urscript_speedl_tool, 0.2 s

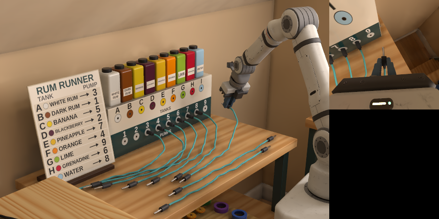R 261 697 1980, -21 87 44, 91 0 42, 14. Base. Camera 799, 0 34 94, 100 1 0

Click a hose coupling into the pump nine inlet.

speedl(in_tool([0.066, -0.041, 0.067, 0.51, 0.01, -0.84]), a=5)
rq_move(255)
set_base([0.000, 0.000, 0.00])
